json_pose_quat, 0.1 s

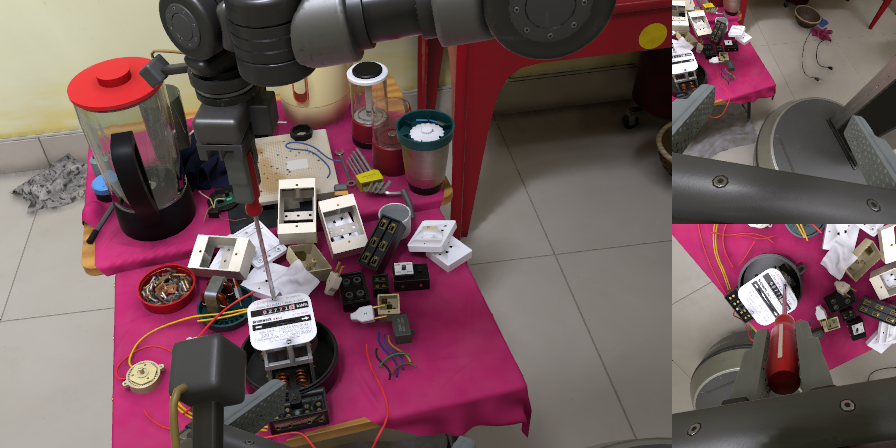R 459 -379 292, 0 0 -100, -24 -97 0, 20. L 369 45 428, -45 -74 -49, -87 50 5, 110. Camera 371 296 808, -1 -75 -66, -99 8 -9
{"right": {"position": [0.459, -0.379, 0.292], "rotation": [0.000, 0.993, -0.120, 0.001], "gripper": 0.020}, "left": {"position": [0.369, 0.045, 0.428], "rotation": [0.446, 0.444, -0.741, 0.233], "gripper": 0.110}}

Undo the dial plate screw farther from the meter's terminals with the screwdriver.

{"right": {"position": [0.459, -0.380, 0.290], "gripper": 0.000}}
